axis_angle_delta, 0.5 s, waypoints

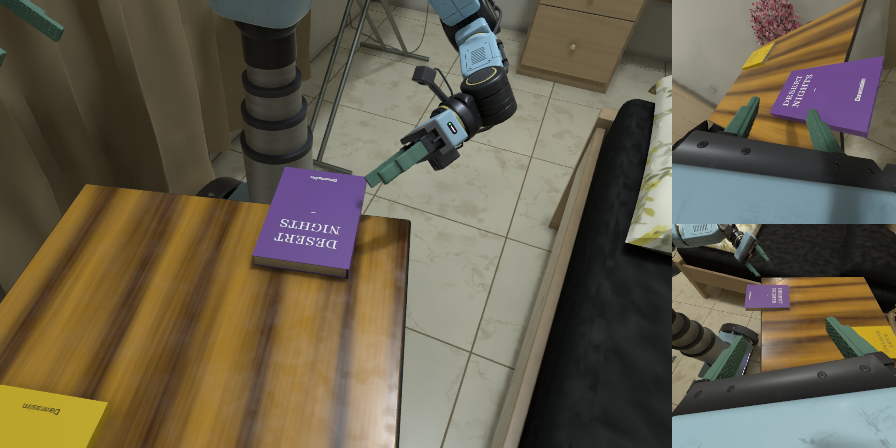R 438 -62 1036, -14 81 -57, 91 33 24, 110. L 262 335 839, 80 -50 -32, -55 -44 -71, 66. Camera 806 504 1328, -63 -28 -72, -42 91 2

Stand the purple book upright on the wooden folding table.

right position: 0.0 0.0 0.0
left position: -6.9 -1.1 -5.0; rotation: 0.44 -0.83 -0.35 33.2
